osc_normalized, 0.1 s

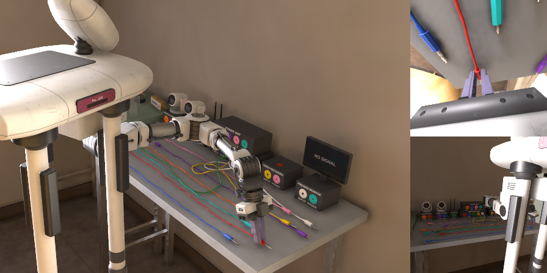R 335 -537 879, -14 -35 -93, 94 -35 -1, 12. Base. Camera -817 -965 1729, 80 45 -40, 51 -86 6

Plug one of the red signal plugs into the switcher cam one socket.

[0.070, -0.012, 0.096, -0.001, 0.000, 0.069, 1.00, 0.000, 0.000, 0.000]
